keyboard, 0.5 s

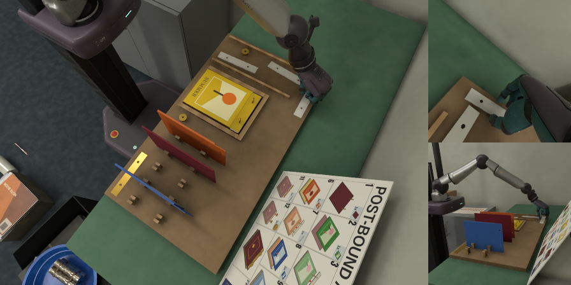R 272 664 397, 0 100 0, 85 0 -52, 14, tips 15 27 124, 15 67 125, 7 43 74, -10 40 66, -22 39 60. Base. Camera 702, -4 94 34, 100 4 0

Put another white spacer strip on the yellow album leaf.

> f1 x8 thumb 0 5 0 index 0 -5 0
